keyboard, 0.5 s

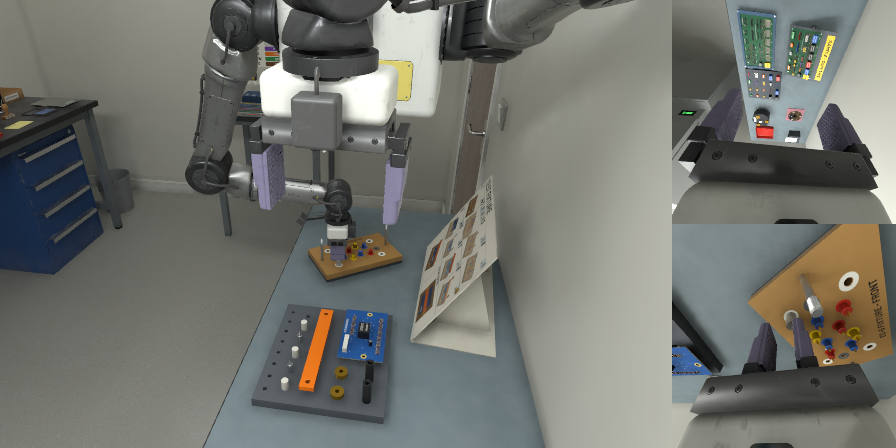R 6 703 1069, 0 100 0, 3 0 100, 23. L -4 173 351, 0 100 0, 97 0 -24, 94. Base. Camera 779, 0 50 87, 100 0 0

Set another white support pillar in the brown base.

R> a32 r11 s96
